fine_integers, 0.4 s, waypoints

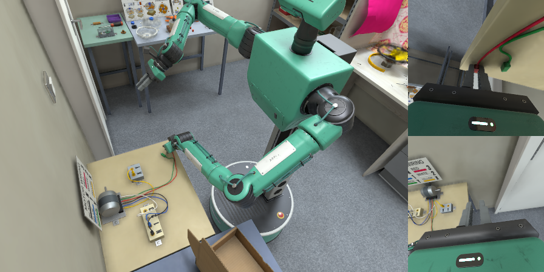R 581 -343 319, 76 -1 -65, -1 -100 1, 16. L 512 -205 16, 17 -60 -78, 96 27 0, 10. Base. Camera 750 586 1034, -32 -58 -75, -90 43 5
58135,-34294,31885,28424,-41,13198,1591,51180,-20505,1619,15481,20354,-5386,991,0,0,0

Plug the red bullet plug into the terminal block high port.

58110,-34340,31917,28437,-34,13217,1591,51219,-20202,2938,15454,20344,-5369,0,-8,12,2
